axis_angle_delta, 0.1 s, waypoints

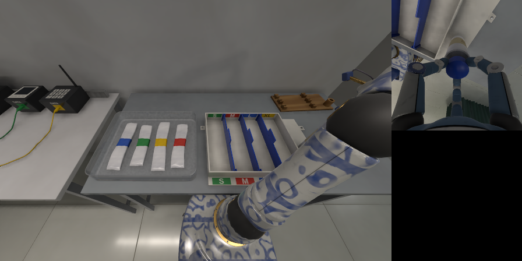R 330 -369 236, 0 3 -100, 0 -100 -3, 37, tips 0 -26 146, 24 14 146, -22 14 145. Base. Head 0 52. Camera 15 151 569, 62 0 -78, 0 -100 0

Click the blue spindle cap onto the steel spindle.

position: 0.0 0.1 -0.5; gripper: 2.3; thumb: 0.0 3.2 -1.8; index: -3.9 -2.4 -2.9; middle: 3.8 -2.1 -2.8
base: 0.0 0.0 0.0
head: -0.1 -0.1
